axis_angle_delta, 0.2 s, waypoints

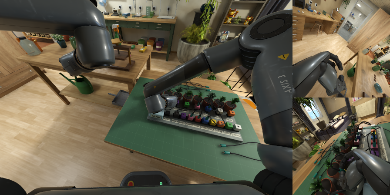R 549 -145 78, 82 3 -57, -11 -97 -21, 0, tips 15 36 107, 25 56 110, 6 45 64, -14 43 57. L 507 242 344, 90 19 -40, 31 -91 27, 5, tips 17 -31 108, 25 -61 109, 6 -44 75, -13 -40 66. Base. Head -1 47. Camera 129 -2 527, 68 -2 -74, -3 -100 0

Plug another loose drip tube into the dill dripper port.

right position: 0.1 -0.1 0.4; rotation: 0.12 -0.99 0.00 11.7; gripper: 0.1; thumb: 0.5 1.5 -0.8; index: -0.1 -1.6 -1.1; middle: 0.0 0.0 0.0; ring: 0.0 0.0 0.0
left position: 0.0 0.0 0.0; gripper: 0.4; thumb: 0.0 0.0 0.0; index: 0.1 0.0 0.0; middle: 0.0 0.0 0.0; ring: 0.0 0.0 -0.1
base: 0.0 0.0 0.0
